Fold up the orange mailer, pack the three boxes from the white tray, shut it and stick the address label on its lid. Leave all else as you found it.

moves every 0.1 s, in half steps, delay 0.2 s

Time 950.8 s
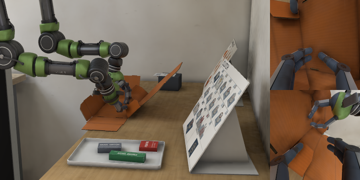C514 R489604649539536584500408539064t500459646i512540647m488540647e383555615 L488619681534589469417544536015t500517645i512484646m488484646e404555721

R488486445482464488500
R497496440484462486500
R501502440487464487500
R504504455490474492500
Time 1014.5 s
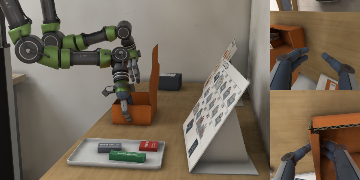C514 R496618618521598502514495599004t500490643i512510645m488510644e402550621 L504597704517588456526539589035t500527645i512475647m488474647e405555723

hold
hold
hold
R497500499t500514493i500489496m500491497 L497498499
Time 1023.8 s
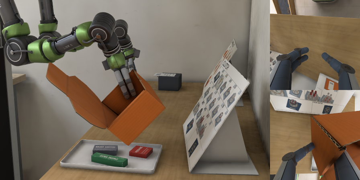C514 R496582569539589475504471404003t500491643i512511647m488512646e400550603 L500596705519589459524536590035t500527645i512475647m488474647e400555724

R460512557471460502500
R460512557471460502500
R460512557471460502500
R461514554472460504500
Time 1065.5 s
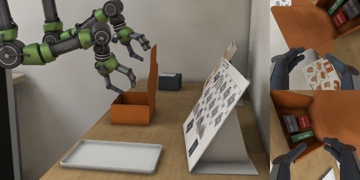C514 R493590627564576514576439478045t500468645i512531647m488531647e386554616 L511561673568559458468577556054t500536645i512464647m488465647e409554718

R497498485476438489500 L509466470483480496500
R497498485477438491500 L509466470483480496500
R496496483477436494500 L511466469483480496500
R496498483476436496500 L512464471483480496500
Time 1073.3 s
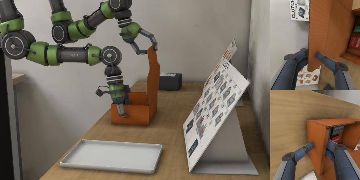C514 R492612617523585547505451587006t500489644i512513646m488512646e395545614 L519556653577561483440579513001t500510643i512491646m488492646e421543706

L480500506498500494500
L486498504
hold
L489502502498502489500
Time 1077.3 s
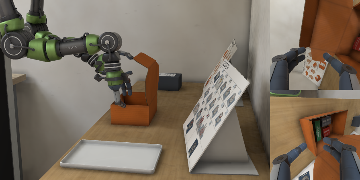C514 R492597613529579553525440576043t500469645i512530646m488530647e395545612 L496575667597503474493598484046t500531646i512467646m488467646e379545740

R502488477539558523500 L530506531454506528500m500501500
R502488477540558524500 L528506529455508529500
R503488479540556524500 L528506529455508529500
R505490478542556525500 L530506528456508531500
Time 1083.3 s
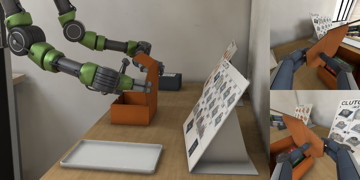C514 R511584605578527557560497420024t500478645i512519646m488519647e406540598 L526584677552528419415503447021t500520645i512482647m488481646e429542726

Rt500504500i500495500m500495500 Lt500495500i500505500m500505500
Rt500505500i500495500m500495500 Lt500495500i500506500m500505500
Rt500506500i500495500m500495500 Lt500501500i500506500m500501500
Ri500495500m500494500 Lt500501500i500506500
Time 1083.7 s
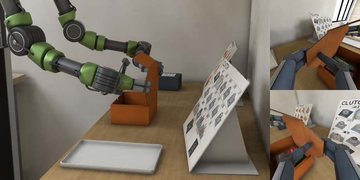C514 R511584605578527557560497420012t500483646i512513647m488513647e406540598 L526584677552528419415503447009t500514646i512488647m488487647e429542726

Rt500501500i500495500m500499500 Lt500498499i500501499m500502499
Ri500495500m500500499 Lt500491497i500504498m500507498
Rt500506498i500498499m500494498 Lt500485494i500508496m500511496
Rt500512495i500494497m500489496 Lt500483493i500511495m500513495
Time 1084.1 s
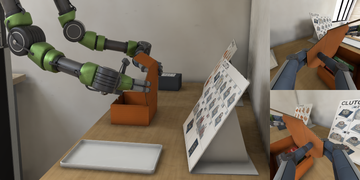C514 R511584605578527557560497420006t500486646i512508647m488511648e406540598 L526584677552528419415503447006t500514646i512492647m488488647e429542726

Rt500517492i500491495m500485494
Ri500490495 Lt500487494i500511495m500512495
R497498499500502500500t500515493i500490495 L497498502m500512495
Rt500514494m500487494 L496498501500498500500
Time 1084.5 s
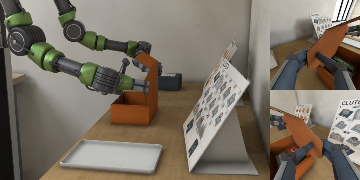C514 R511584605578527557560497420000t500490644i512506646m488508647e406540598 L526584677551528419415503447000t500509644i512493646m488490646e429542726

R496498501500504500500i500490495 L496498501500496500500
R496498501500504500500 L496498501
R496498501500506500500 L496498501500494500500
L496498501
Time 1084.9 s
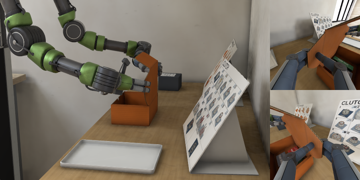C514 R511584605578528556559497419000t500490644i512506646m488508647e406540598 L526584677552528419415503447000t500509644i512493646m488490646e429542726

hold
L496498501499498498500
R490498507502510499500 L487500499499492498500
R478498514501520497500 L473500496499480498500
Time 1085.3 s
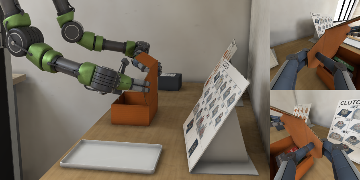C514 R511584605579528554557497418000t500490644i512506646m488508647e404541599 L525584677554528420417503445000t500509644i512494646m488490646e427543726

R467500526502528496500 L460500490496472498500
R462500534502532496500 L450500485495468496500
R464500540503532493500t500511495i500489494m500485493 L451500477494466494500t500490496i500512495m500513494
R470502546503534493500 L455502472494466494500
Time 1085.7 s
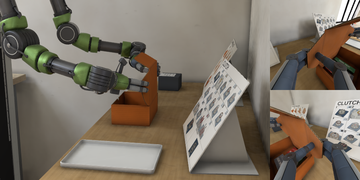C514 R509584607585527546548496412000t500492644i512506646m488509647e393545606 L522584676562527426423504436000t500507643i512493646m488490646e415546725

R478502547503532491500t500508496i500486493 L463504465494468494500t500492497i500514493m500513494
R487502546503532491500 L471504462494468494500
R493502545503532491500t500510496m500489496 L477504460495468492500m500510496
R495504544503532491500 L479504461495468492500
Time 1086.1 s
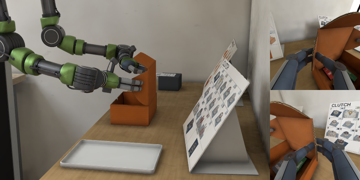C514 R504584613593523529530496405000t500492644i512507646m488506645e380548613 L516584673576523439437504423000t500507644i512492646m488493645e400548724

R495504537502524492500t500512495i500487494m500492497 L483504470496476493500t500489495i500515493m500507497
R496502524501514494500 L488504482
L493502490t500488494i500514494m500506498
hold
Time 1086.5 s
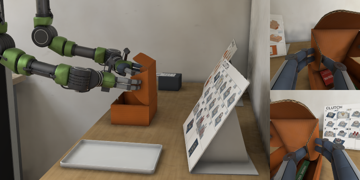C514 R504585618598518513513497401000t500490645i512508646m488505646e372548616 L513584668586518452451503413000t500509645i512491646m488494645e393548725

hold
R489508509499498498500 L488508496502500499500
R480514510499500498500 L480516499501500497500i500516493
R474522512499500496500 L472524501501498497500i500515494
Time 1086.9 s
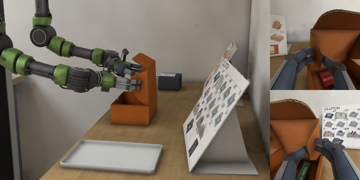C514 R504585619598517511511497401000t500490645i512508646m488505646e371548617 L513584667587517454452503412000t500509645i512491646m488493645e392548725

R472526511i500487495m500492497 L469526501499498498500
R472528511501500497500 L469528501499498498500
R473530510499502498500 L471530500499498498500
R476532511 L475534502
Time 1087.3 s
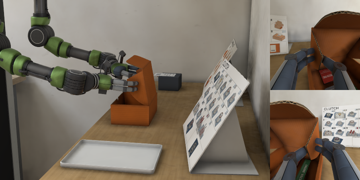C514 R500587619599515509510497401000t500490645i512508645m488506646e369548617 L510586668588515455454504411000t500509645i512491646m488493645e390548726

R478534510498504501500t500513493i500486494 L478536500500498500500
R481536508 L481536500501496502500
R483538506499504503500 L482538502501496502500
R484538505499504503500i500488496m500491496 L484536501501496502500
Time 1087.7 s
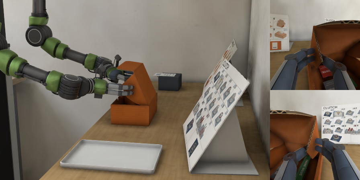C514 R496591620599513506507497400000t500490645i512508645m488506646e366548618 L505591669590513457457503410000t500509645i512491646m488493645e387547726

R485536507499504503500i500487495 L485536503501496502500i500516493
R492526505 L490526499
R495516503 L494516499
Li500514495
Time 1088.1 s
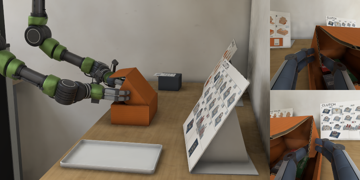C514 R493597620599513503504497400000t500491644i512507645m488506646e365548618 L502597670591513460460503409000t500509645i512492645m488494645e386547727

hold
hold
Rt500509496i500490497m500493497
R498504501t500503499i500497499m500498499
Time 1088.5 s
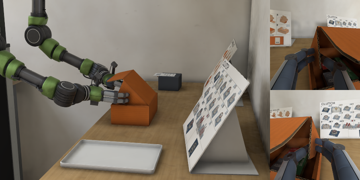C514 R492598620599513503503497400000t500491644i512507645m488506646e365548618 L502598670591513461460503408000t500509645i512492645m488494645e386547727

R493502500t500499500i500501500m500501500
R482500502t500498500i500502500m500502500
R462500508t500497500i500503500m500503500
R441498512t500496500i500503500m500504500
R422498515t500490500i500511500m500513499
R409496511i500512500m500514499
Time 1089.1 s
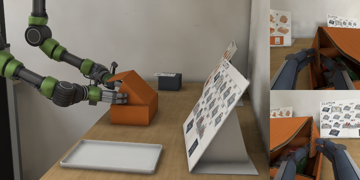C514 R489598621599514503504497400005t500488645i512512646m488510647e360547619 L503598670591513461460503408000t500509645i512493645m488493645e386547727

R406494492t500493501i500512501m500514499
R412490471i500504501m500505500
R439492468i500499501m500499501 L497502499
R468494480t500499500
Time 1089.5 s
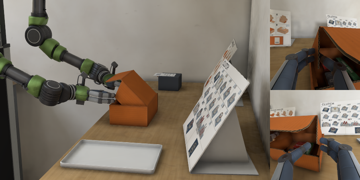C514 R475597621599514504504497400028t500479645i512524646m488524646e348544625 L502598670591513461460503409000t500509645i512493645m488493645e386547727

hold
hold
hold
hold
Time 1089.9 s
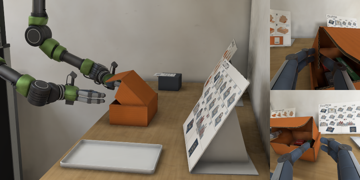C514 R469596618599514504504497400027t500478646i512522647m488522647e347544627 L502598670591513460460503409000t500509645i512493645m488493645e386547727

hold
hold
R500500500
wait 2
R514498500480478484500t500492500i500508500m500508500
R529496500458458472500t500483500i500516500m500516500
R538492497436448463500t500484500i500517500m500516500
R534488494422452465500t500489500
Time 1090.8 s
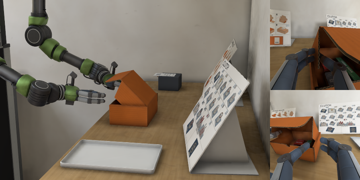C514 R470596618599511508509491401033t500474646i512525647m488525647e352545626 L502598670591513460460503409000t500509645i512493645m488493645e386547727

R526484493413458466500
R519478492410464468500i500502500
R516476492408466469500 Lt500487493i500512495
R515474493408468469500
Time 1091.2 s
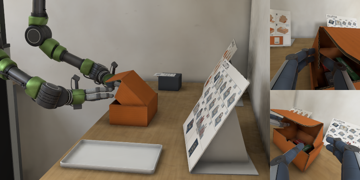C514 R476594618594500533528447420060t500461646i512539647m488538647e361547623 L502598670591514460460503409000t500509645i512493645m488493645e386547727

R516472495408466469500
R517470496408464469500
R515468497411460470500
R515468497411458470500
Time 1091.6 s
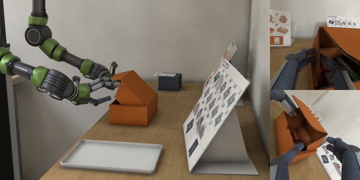C514 R478591617588504548527413458061t500460646i512539647m488538647e362547622 L502598670591513460460503409000t500509644i512493645m488493645e386547727

R514470500412454471500
R516470502413452473500
R516470506416450473500
R516470506416448473500
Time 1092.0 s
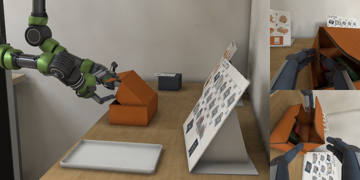C514 R480586617576518563513402512061t500460646i512539647m488538647e363547621 L502598670591513460460503409000t500509644i512493645m488493645e386547727

R517470508417444475500
R518470510418442477500
R519470511420440480500
R519472511421440482500
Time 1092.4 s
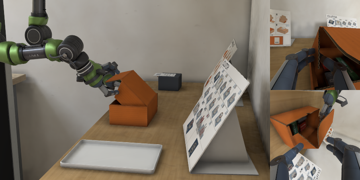C514 R483582618560541569488419558061t500460646i512539647m488538647e366548619 L502598670591513460460503409000t500509644i512493645m488493645e386547727

R519474514421436485500
R518476517423434488500
R518482524426430493500
R517486530430426498500
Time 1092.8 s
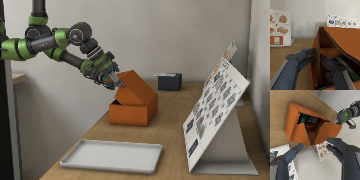C514 R486578620540569560452459578061t500460646i512539647m488538647e373548616 L502598670591513460460503409000t500509644i512493645m488493645e386547727

R515490538434422505500
R513496546439420513500
R516500561445418522500
R520504575450420530500
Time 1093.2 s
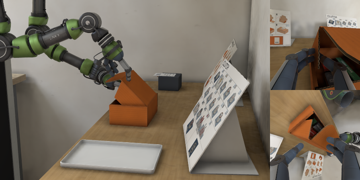C514 R489576625518590540421489561061t500460646i512539647m488538647e383547616 L502598670591513460460503409000t500509644i512493645m488493645e386547727

R533508595457432540500
R541508607462450544500
R534504585474470534500
R518500550
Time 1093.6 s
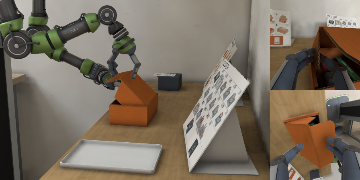C514 R492578637488598515405485526061t500460646i512539647m488538647e403543622 L502598670591513461460503409000t500509644i512493645m488493645e386547727

hold
Li500511496
R496498498
hold
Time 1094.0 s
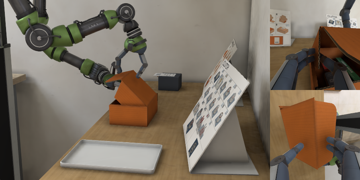C514 R496578646476597504405476518061t500460646i512539647m488538647e410540626 L502598670591513460460503409000t500509644i512494645m488494645e386547727

hold
R486510497499506496500 Lt500490496i500509497m500505498
R475520495499510491500 Lt500497498i500503499m500502499
R473524496498510489500 L498500501t500501500i500499500m500499500
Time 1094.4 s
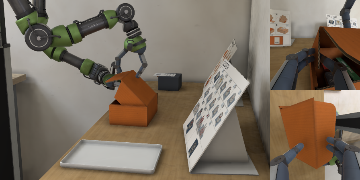C514 R496578646476597505405476519061t500460646i512539647m488538647e410540626 L502598670591513460460503409000t500509644i512494645m488494645e386547727

R482518498 L497500502t500502500i500498500m500498500
R492510498 L492498505t500503500i500496500m500496500
L483498506t500504500i500496500m500495500
Rm500501500 L463496512t500511500i500489501m500489501
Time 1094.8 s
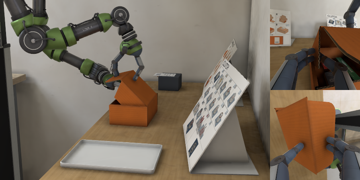C514 R492581645481598505405481523061t500460646i512539647m488538647e404542625 L502598670591514460460503409002t500512645i512492646m488492645e386547727

L443496515t500511500i500489501m500489501
Rm500501499 L422496520t500507501
Rm500500499 L414496525
L418492543
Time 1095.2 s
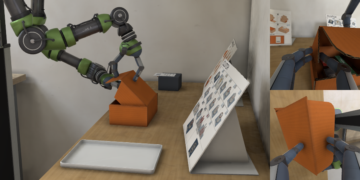C514 R493582645482598505405481523062t500460646i512539647m488539647e404542625 L498598672591514460460503409019t500520645i512484646m488484646e381546728

L432490561
L456490553
Rm500500501
hold
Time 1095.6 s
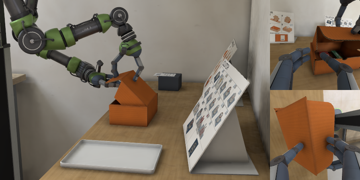C514 R492582645482598505405481523062t500459646i512539647m488539646e404542625 L483597680591514460459503409026t500523646i512479647m488479646e366543728

hold
hold
hold
hold
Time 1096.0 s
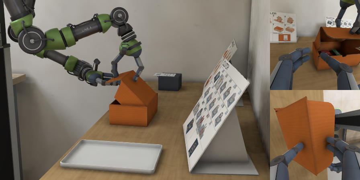C514 R492582645482598505405481523063t500460646i512539647m488539647e404542625 L482596682591514460459503409026t500523646i512479647m488479646e365542727

hold
hold
L499500498
hold
Rt500501500
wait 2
R496506501496500486500i500492500m500492500 L509504503495512492500t500501500i500498500m500498500
R493510500493500471500t500504500i500497500m500497500 L522508512489524483500
R491516501490500459500t500506499i500496499m500496499 L537512531490532473500
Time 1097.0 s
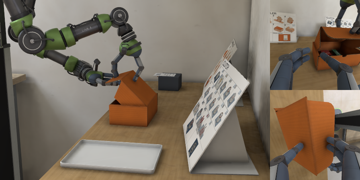C514 R492582645483598504404482523061t500460646i512538647m488539647e404542625 L482597682590513459458503409026t500523646i512479647m488479646e366543727

R493518500489500454500t500508499i500497499m500496499 L544514550496530469500
R493520500488500453500i500496499 L546512575510518467500
R494520502488500453500i500496500m500495500 L545510592524504470500
R494520502488500453500t500504500i500495500m500494500 L539508601533492474500
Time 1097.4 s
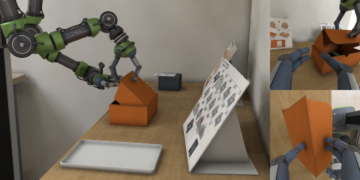C514 R492584645503600499403503524053t500464645i512535646m488535646e394545623 L488599687584499446446507416029t500524646i512477647m488478646e379546722

R494520502488500453500t500504500i500495500 L535508601541486478500
R496518501488500453500t500504500i500495500m500495500 L533506598542484480500
R497518499488500453500t500504500i500495500m500495500 L532506596543482482500
R499520498488500453500t500504500m500495500 L532506596544482483500
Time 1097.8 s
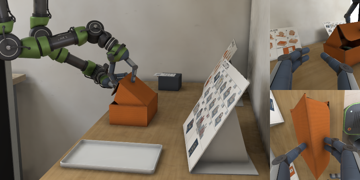C514 R492587645529595492407530523045t500469645i512531646m488532646e382547620 L495600703585496447451530418029t500524646i512477647m488477646e390548721

R498522501489498454500t500504500i500496500m500495500 L533506598545484485500
R492522503493498464500t500504499i500496499m500495499 L531506599545484485500
R489520505495498474500t500505499 L530506597545486485500
R489518505i500497500 L528506599546488487500
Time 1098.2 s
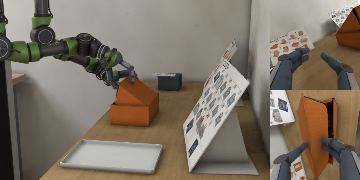C514 R492591645554583486419556520039t500471645i512527646m488527646e372548616 L501602722590500456464557426029t500524646i512477647m488477646e393548722

R486520504499500496500t500504500i500498501m500498500 L529504600546488487500
R486518504502500503500t500503500i500500501 L528506601547490488500
R486518504502500506500t500502500m500499500 L528506601547490488500
R491512504502500506500m500499500 L529506603548492490500
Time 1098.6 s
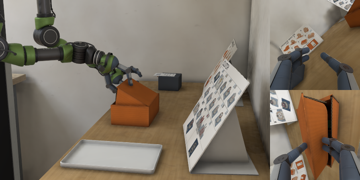C514 R490594645558580486422560520039t500471645i512527647m488527646e370548615 L506603739592503462473577442029t500524646i512477647m488477646e397548724

Rt500502499m500500501 L529506603549492492500
Ri500499499 L529506603549494492500
Rt500502500 L527506604549494494500
L526506607549494494500
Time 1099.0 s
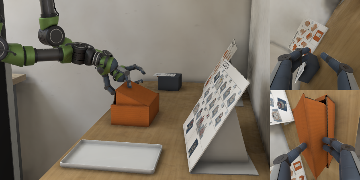C514 R489595646556582486421557520041t500469645i512528647m488528647e370548615 L511604756594508467480592465029t500524646i512477647m488477646e403548729

Rm500500499 L526504607548494497500
Ri500500501 L525504605548496497500
L523504595543496501500
L516502566531498499500
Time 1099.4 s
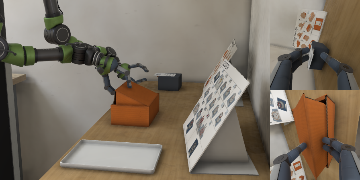C514 R489595646556582486421557520042t500469646i512528646m488528647e370548615 L516606774595514473483598491029t500524646i512477647m488477646e409546735

hold
hold
Ri500500499 L497498499
hold
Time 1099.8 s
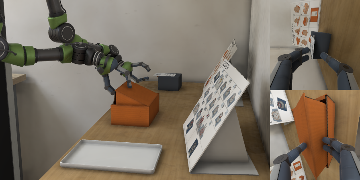C514 R489595646556582486421557520042t500469646i512528647m488528646e370548615 L518606782595517475484599504029t500524646i512477647m488477646e412546739

hold
R498502497503500508500
R498506497504500517500
R496508498507500529500
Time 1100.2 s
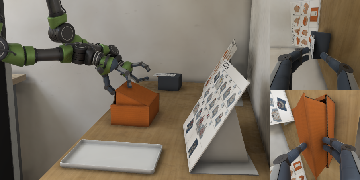C514 R489596646555582486420557520042t500469646i512528646m488528646e370548615 L518606782595517476484599504029t500524646i512477647m488477646e411546739

R493510497510500537500t500501500i500501501m500501501
R492512498511500543500
R493512500510500537500i500501500m500501500
R493510500506500524500
